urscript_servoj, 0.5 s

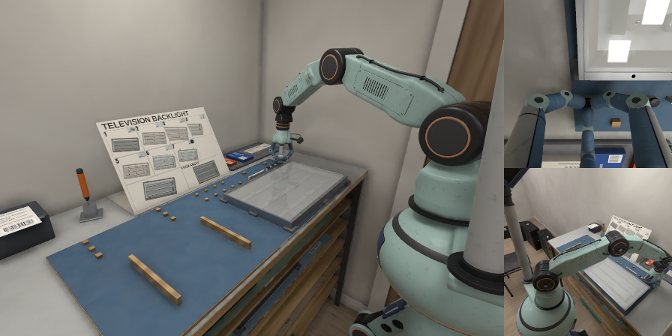R joints 25 59 57 4 57 -87, 580 -286 24, 0 0 -100, 50 86 0, 10, tips 0 -13 133, 11 7 133, -11 6 133. Torso joints 287. Base. Camera -8 674 440, 57 -73 -37, -78 -62 1
servoj([0.4436, 1.0366, 0.9994, 0.0664, 0.9971, -1.5193])
rq_move(237)
set_thumb([0.000, -0.013, 0.133])
set_index([0.011, 0.007, 0.133])
set_middle([-0.011, 0.006, 0.133])
set_torso([0.287])
set_base([0.000, 0.000, 0.0000])

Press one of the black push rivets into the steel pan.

servoj([0.4343, 0.9293, 1.1322, 0.0665, 0.9704, -1.5114])
rq_move(255)
set_thumb([0.000, -0.004, 0.127])
set_index([-0.001, -0.001, 0.123])
set_middle([0.003, -0.001, 0.123])
